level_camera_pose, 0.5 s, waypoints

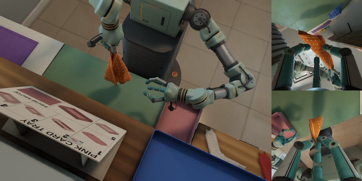R -68 790 517, 0 100 0, -20 0 98, 0, tips 0 -7 147, 10 1 148, 1 4 144. L 90 996 434, -90 29 32, -34 0 -94, 41, tips 0 28 147, 25 -14 146, -25 -14 146. Base. Camera 1191, 3 92 39, 100 -3 0
R483697379500600500480500598000t500500500i500500500m500500500 L522749359410529532466500406041t500500500i500500500m500500500 B500500500

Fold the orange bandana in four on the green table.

R483697379500600500449500586036t500527482i465484471m525482475 L516748361408526528471500404042
